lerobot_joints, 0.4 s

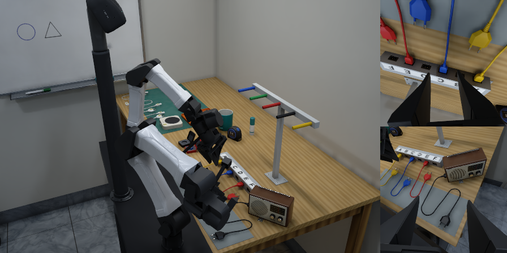R joints -59 -35 146 81 38 95, 246 -296 1005, 62 51 -60, 45 -85 -27, 75. L joints 41 9 122 23 103 57, 342 58 869, 46 -11 -88, -27 93 -26, 42. Camera -144 -1137 1729, 28 84 -47, 94 -33 -3
{"right_j1.pos": -59.1, "right_j2.pos": -35.4, "right_j3.pos": 145.8, "right_j4.pos": 81.3, "right_j5.pos": 37.7, "right_j6.pos": 94.9, "right_grip.pos": 100, "left_j1.pos": 40.8, "left_j2.pos": 9.3, "left_j3.pos": 122.0, "left_j4.pos": 23.3, "left_j5.pos": 102.6, "left_j6.pos": 57.5, "left_grip.pos": 56}

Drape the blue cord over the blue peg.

{"right_j1.pos": -59.1, "right_j2.pos": -35.4, "right_j3.pos": 145.8, "right_j4.pos": 81.3, "right_j5.pos": 37.7, "right_j6.pos": 94.9, "right_grip.pos": 100, "left_j1.pos": 42.3, "left_j2.pos": 19.6, "left_j3.pos": 116.6, "left_j4.pos": 23.2, "left_j5.pos": 109.6, "left_j6.pos": 44.0, "left_grip.pos": 56}
